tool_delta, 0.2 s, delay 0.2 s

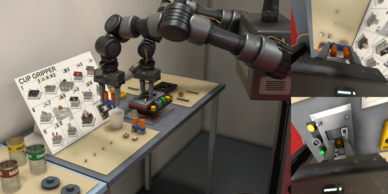R 5 646 1600, 0 100 0, -86 0 51, 28. L -134 578 1369, 0 100 0, -85 0 52, 55. Base. Camera 728, 0 38 92, 100 0 0

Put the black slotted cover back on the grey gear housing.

R496501457500500500500 L500500500500500500494 B500500500
